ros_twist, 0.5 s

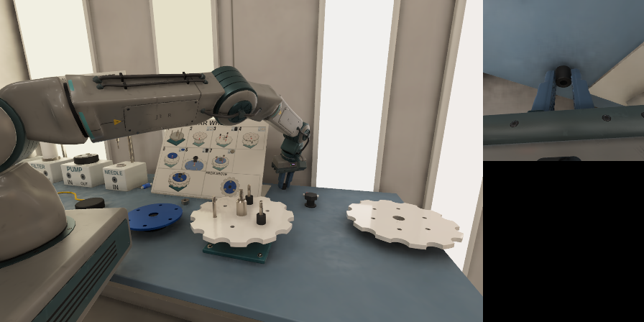R 576 -531 879, 34 9 -94, -25 97 0, 19. Base. Camera -269 -328 1172, 97 -5 -23, -6 -100 -2

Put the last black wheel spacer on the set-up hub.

twist: {linear: {x: -0.054, y: 0.001, z: 0.113}, angular: {x: 0.00, y: 0.00, z: -0.01}}
gripper: {position: 0.000}
cmd_vel: {linear: {x: 0.000, y: 0.000}, angular: {z: 0.000}}
